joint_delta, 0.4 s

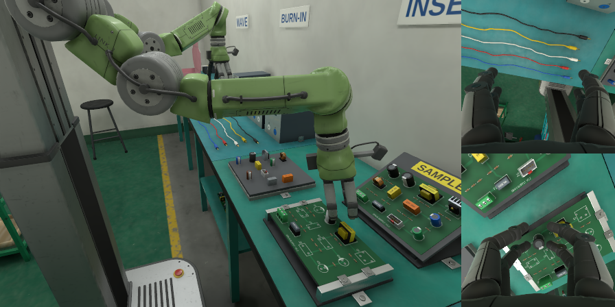R joints 16 -12 45 58 149 93 -103, 511 -339 873, 21 -12 -97, -51 -86 0, 28, tips 18 -22 146, 18 22 146, -18 22 147, -18 -21 146. L joints 23 -20 64 70 117 152 -166, 430 348 1017, -1 0 -100, 18 -98 0, 126, tips 18 74 147, 18 -74 147, -18 -74 147, -18 74 147. Torso joints 846. Base. Camera 165 -694 1227, 25 86 -44, 96 -29 -3

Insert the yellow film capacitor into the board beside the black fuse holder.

R433484536513438616609501t500500500i500500500m500500499r500500500 L500501500500500500500500 B500500500
